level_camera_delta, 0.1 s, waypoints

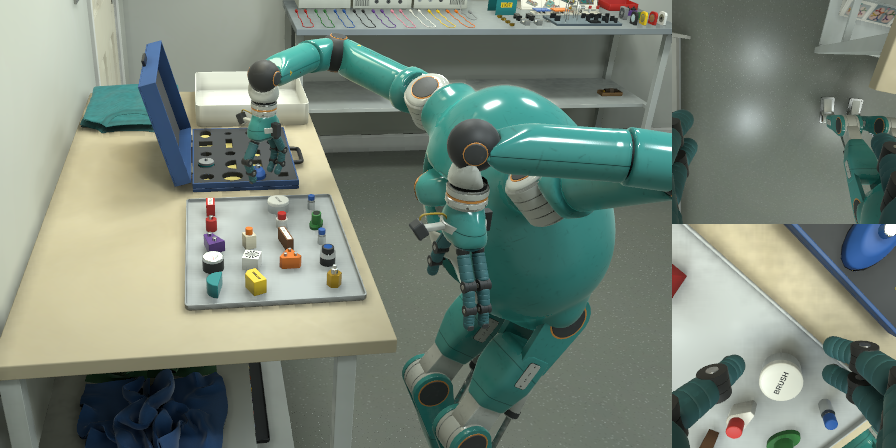R -143 741 1662, -1 100 1, 59 -1 81, 58, tips 0 -38 145, 12 37 147, -12 37 147. L 200 615 968, -1 100 0, -31 0 95, 126, tips 0 75 145, 12 -74 147, -12 -74 147. Base. Camera 827, 2 46 89, 100 -4 0

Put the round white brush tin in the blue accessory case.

R528504471500499498500t500500500i500500500m500500500 L500501500500500499500 B500501500
